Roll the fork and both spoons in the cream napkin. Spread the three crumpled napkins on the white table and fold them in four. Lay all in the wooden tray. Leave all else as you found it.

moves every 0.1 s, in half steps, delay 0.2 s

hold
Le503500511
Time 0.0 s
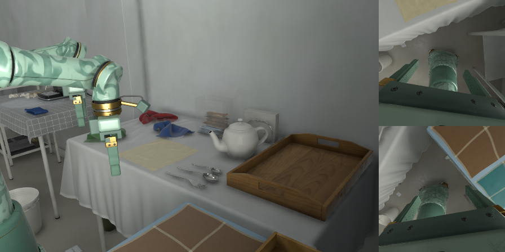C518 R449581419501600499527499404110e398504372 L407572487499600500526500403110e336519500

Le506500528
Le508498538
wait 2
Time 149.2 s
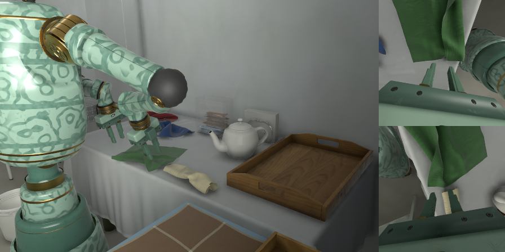C518 R462609499522595523566468568030e483536427 L419609541513598514432519429030e367557590

R505466513488500513500 L500466511492500509500
R510464524488500513500 L506464514493500507500
R513462532486500512500 L509462520493500507500
R514464538486500512500e522490552 L512464522493500507500
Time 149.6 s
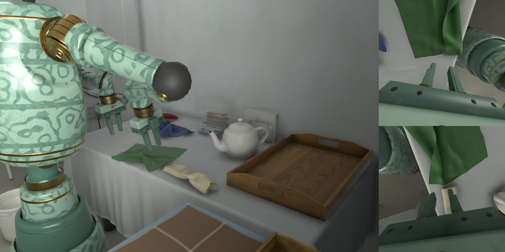C518 R463602501513598514568480571030e486533429 L418602543507599507431510428030e368552594

R514466541488500513500 L513466524493500507500
R515470539489500512500 L515470522494500506500
R513474535489500509500 L513474518496500504500
R509480525492500506500 L510480513497500503500
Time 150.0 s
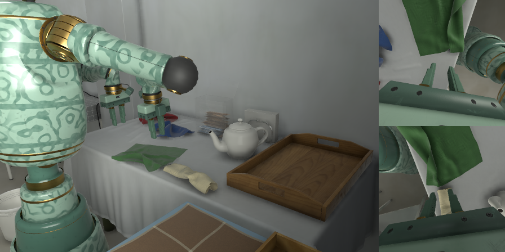C518 R466594509504600505569493572030e490531439 L421594547502600502431503428030e370546598

R506486517496500504500 L506486508
R503492508 L503492506499500501500
hold
hold
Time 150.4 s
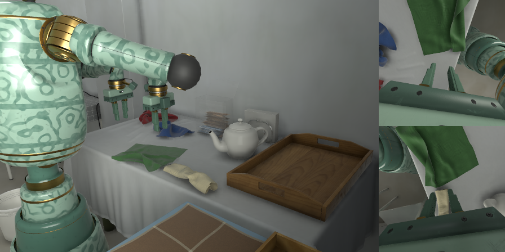C518 R468591514500600500569500572030e492530446 L423590550500600500431501428030e371542600

L499500499
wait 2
R502506507500498500500 L503506503500496500500
R506512517500494500500 L506512506500492500497
R513522529500488500500 L512520511500488500500
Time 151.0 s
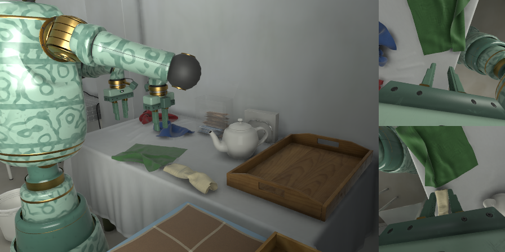C518 R468591514500600500569500572030e493530446 L423591550500600500431500428030e371542600

R519530541500482500497 L517530517500484500500e494526489
R525538552500480500500 L522538521500480500500
R528542560501478499500 L523544522500478497500
R528546563501476499500 L526546522500476497500
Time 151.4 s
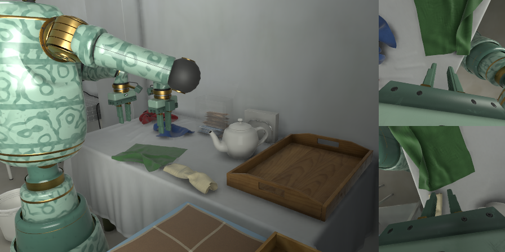C518 R472596521499600499561501579027e492533452 L426596553499600500439499421027e370545598

R528550560501476499500 L526550522500476500497
R527550556501478499500 L523550522500478500500
R525548552501480499497 L522548521501480499500
R519542541503484500500 L517542517501484499500
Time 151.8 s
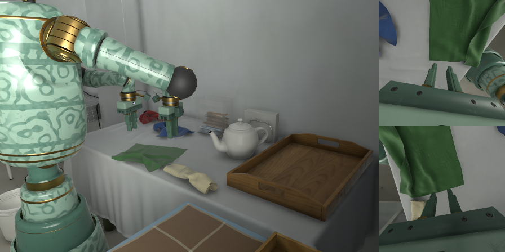C518 R478607534500600499547501588027e490540463 L432606558499600500453499412024e370551595

R513538529503488500500 L512538511500488497500
R510532518 L507534507
R506528511501496499500 L504530504501496499500
R503526508 L503528503
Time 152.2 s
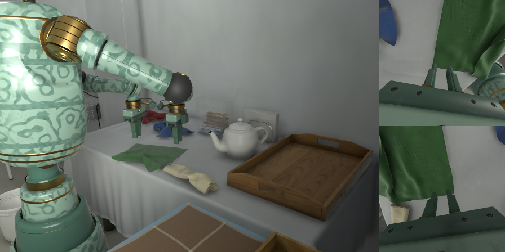C518 R482616542499600499537501593024e486545472 L435616561500600500463500407024e370555591

R502524504501498499500 L501526501
R503520503 L501522501
R500518503 L500520500
R500516500 L500516500
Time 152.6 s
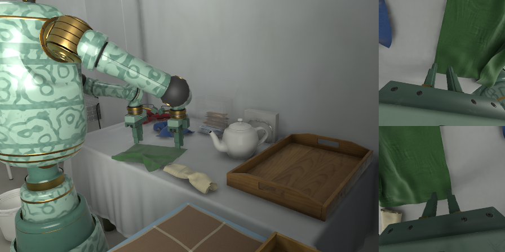C518 R483622544500600500535500594024e484548474 L436622562500600500464500407024e369557589

R500512500 L500514500
R500510500 L500510500500498500500
R500506500 L499508499
R499504499
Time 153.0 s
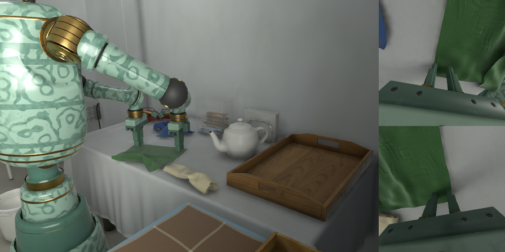C518 R483625544500600500535500593024e483549475 L436625562500600500464500407024e369558587

hold
hold
R499504499500500500495 L500500500500500500495
hold
hold
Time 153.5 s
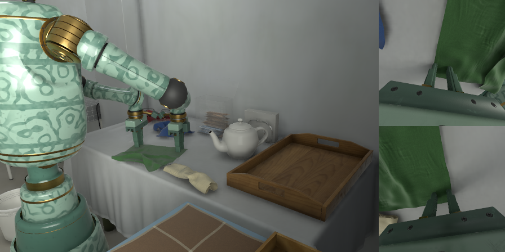C518 R483625544500600500536500593024e483550475 L436626562500600500465500406024e369559587

hold
R499504499500500500495 L500500500500500500495
hold
hold
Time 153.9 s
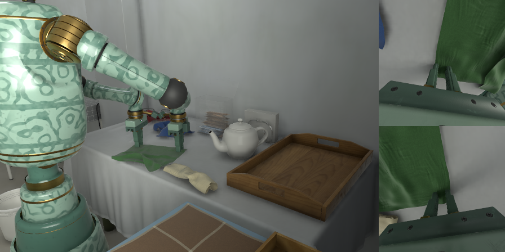C518 R483625544500600500536500593014e483550475 L436626562500600500465500406014e369559587

R499504499499500501495 L500500500500500500496
hold
L500500500500500500497
hold
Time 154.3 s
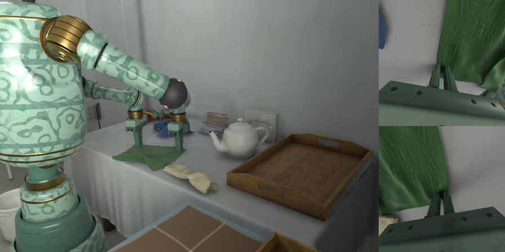C518 R483625544500600500536500593009e483550475 L436626562500600500465500406010e369559587

L500500500500500500505
hold
R500504500500500500497 L500500500499500499497
hold
